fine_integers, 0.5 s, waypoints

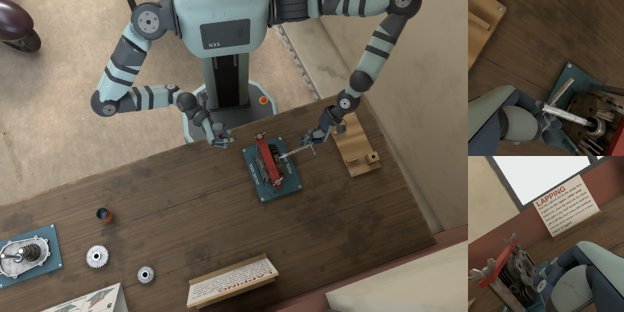R 378 -15 101, 28 95 -17, 96 -29 -1, 0, tips 17 37 67, 15 40 104, 5 37 62, -8 34 55. L 427 199 121, 18 -94 -29, -23 -32 92, 0, tips 13 -52 97, 19 -36 103, 4 -25 95, -9 -37 47. Base. Camera 834 -45 1335, -31 2 -95, 13 99 -2
37768,-1540,10072,-15646,-11516,-13062,0,1741,3715,6730,1474,4009,10422,515,3679,6208,-814,3413,5530,42705,19891,12098,18724,-985,3310,0,1252,-5187,9695,1853,-3607,10290,360,-2505,9515,-859,-3673,4670,0,0,0

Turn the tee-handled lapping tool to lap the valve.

37757,-1357,10079,-15662,-11526,-13058,0,1775,3698,6751,1489,3951,10402,516,3678,6199,-812,3413,5520,44063,21305,10575,16984,-10780,10405,0,1946,-7205,8174,1409,-2119,9404,335,-2339,9375,-853,-3633,4669,5,2,4
